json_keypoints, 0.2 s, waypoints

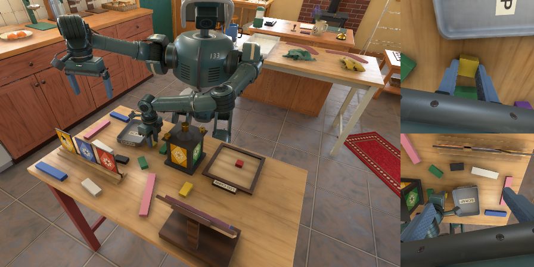R 440 -320 1121, 0 0 -100, 0 -100 0, 110. L 337 -175 823, 0 0 -100, -93 37 0, 28. Base. Camera 1040 135 1510, -76 -10 -64, -16 99 3
{"right": {"points": [439.9, -320.3, 1240.9, 439.9, -255.4, 1120.9, 439.8, -385.4, 1120.9]}, "left": {"points": [336.8, -174.6, 943.5, 314.8, -165.9, 823.4, 359.6, -183.6, 823.6]}, "base": [0.0, 0.0, 0.000]}

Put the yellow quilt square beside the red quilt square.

{"left": {"points": [333.6, -172.9, 963.0, 324.5, -169.3, 843.0, 343.5, -176.8, 843.0]}}
